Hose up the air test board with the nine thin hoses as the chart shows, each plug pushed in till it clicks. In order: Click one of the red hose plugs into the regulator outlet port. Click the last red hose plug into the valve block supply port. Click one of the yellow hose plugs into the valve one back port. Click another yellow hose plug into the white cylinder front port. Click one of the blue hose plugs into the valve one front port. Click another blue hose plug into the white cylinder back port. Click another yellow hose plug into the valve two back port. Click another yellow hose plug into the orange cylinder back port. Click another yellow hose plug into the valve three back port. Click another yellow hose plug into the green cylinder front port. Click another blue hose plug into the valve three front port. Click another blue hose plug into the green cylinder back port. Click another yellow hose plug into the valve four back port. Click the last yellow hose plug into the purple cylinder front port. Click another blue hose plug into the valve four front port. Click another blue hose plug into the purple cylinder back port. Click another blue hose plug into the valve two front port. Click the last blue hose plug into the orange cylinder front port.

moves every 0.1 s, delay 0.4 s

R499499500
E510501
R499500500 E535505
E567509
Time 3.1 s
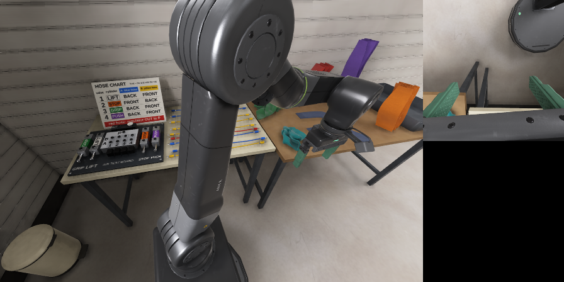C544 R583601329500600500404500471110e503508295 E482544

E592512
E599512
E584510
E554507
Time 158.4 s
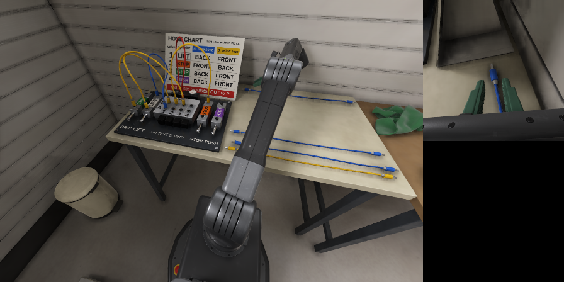C548 R562611458429565527536500593027e553554364 E513548

R482513506500501501500
R482514506
R487512504
R492511502
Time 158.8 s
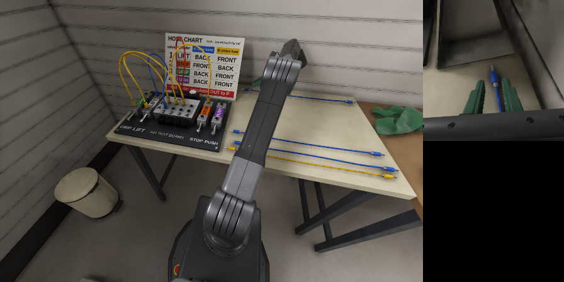C548 R559613459429564527536500593027e552554365 E513548

R496508500
R497507500
hold
hold
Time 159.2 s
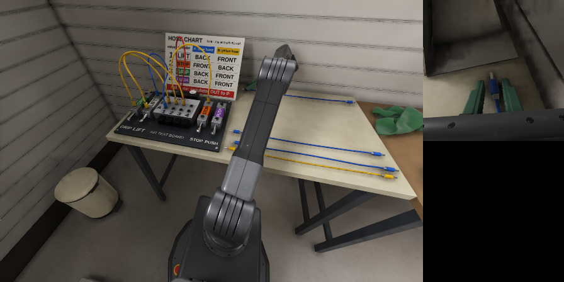C548 R553619461428564528537501593027e549555367 E513548

R500499499500500500474
hold
hold
hold
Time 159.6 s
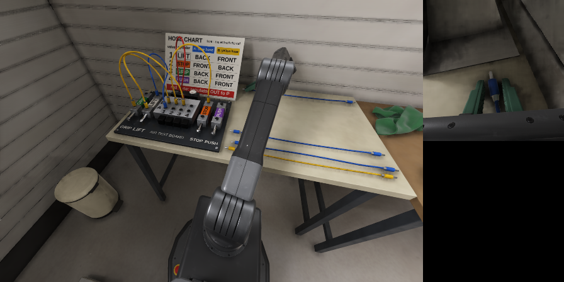C548 R553621462428564528537501593027e549555367 E513548

hold
hold
hold
hold
R499493499501500499500
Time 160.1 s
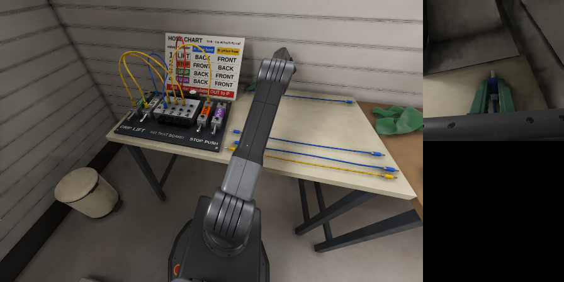C548 R553621462428564528537501593014e549556367 E513548

R499487497
R498481490503502496500
R498477483506503492500
R495476474508503488500
R492481467510503486500
R490485464511503486500
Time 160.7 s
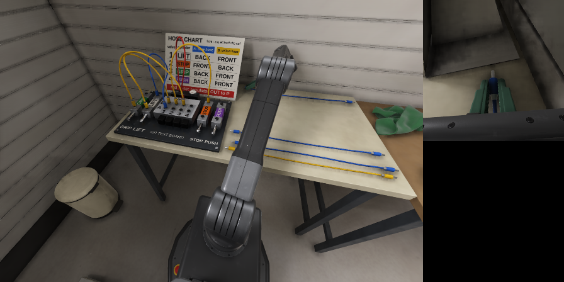C548 R553617460430565530538498592014e548550364 E513548

R489487463511502486500
R488488463511501485500
R487488463511499485500
R484489464511498486500
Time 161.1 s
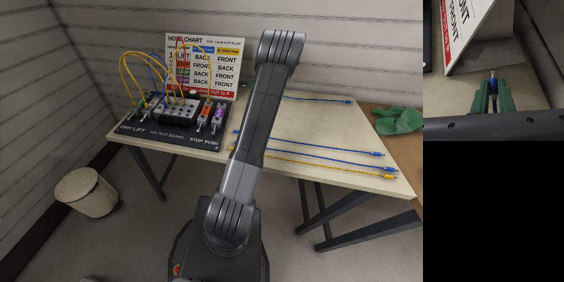C548 R550608447446571544540476588014e538528346 E513548

R483491465510497486500
R482491465510496486500
R480492466509494485500
R479493467508493485500
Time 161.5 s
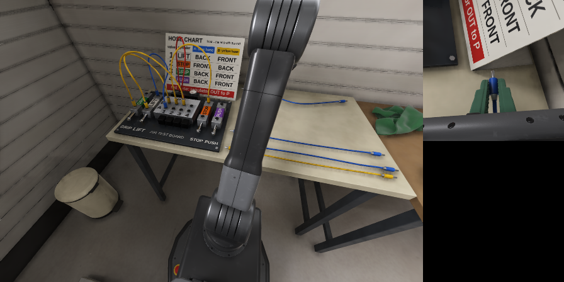C548 R544603431462573557532453582014e528513326 E513548

R477494468507492486500
R475494469506491486500
R474495471505490485500
R473497473503490485500
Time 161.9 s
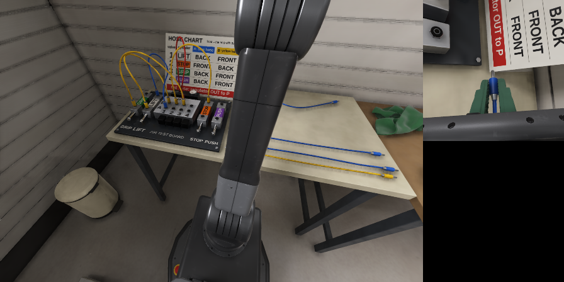C548 R535600416473572564512436576014e519506307 E513548

R473498475502489486500
R472498478502489486500
R470499480501489486500
R469499483500488486500
